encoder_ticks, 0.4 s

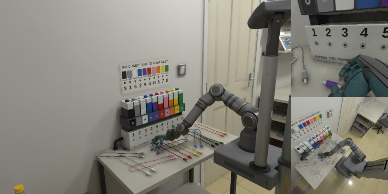R joints 9 62 43 103 5 -27 13, 523 326 21, 6 74 -67, 100 -7 0, 14, tips 14 20 91, 15 57 91, 5 36 62. Torso joints 533. Base. Camera -468 1073 696, 79 -56 -26, -59 -81 -5
2146,2752,2540,3224,2105,1739,2195,14,14,20,91,15,57,91,5,36,62,533,0,0,2048

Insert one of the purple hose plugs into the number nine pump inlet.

2115,2755,2522,3205,2132,1743,2185,12,14,21,91,15,57,91,5,36,63,533,0,0,2048
